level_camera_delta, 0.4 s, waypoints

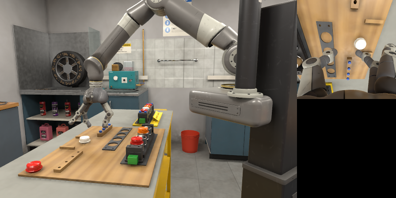R -251 262 955, -3 100 0, -99 -3 16, 56, tips 0 -41 176, 30 116 165, 0 39 178, -30 125 157. Base. Camera 369, 0 15 99, 100 1 0

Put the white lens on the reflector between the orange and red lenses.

R437538507500500502499t500500499i500506495m500500500r500499501 B500500500
